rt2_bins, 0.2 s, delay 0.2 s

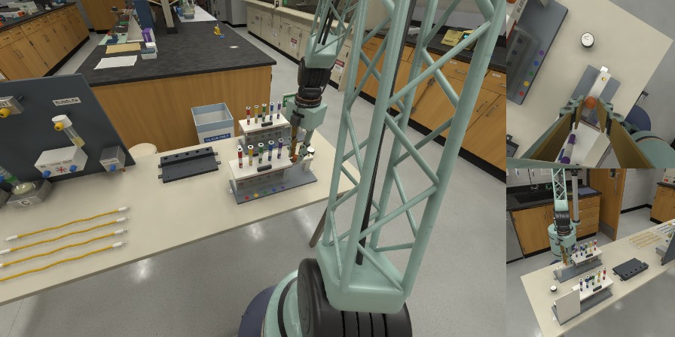R 504 -306 132, 0 0 -100, -98 -19 0, 33. Base. Camera 50 170 682, 61 -35 -71, -50 -87 0

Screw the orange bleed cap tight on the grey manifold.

0 128 128 128 128 128 173 207 128 128 128
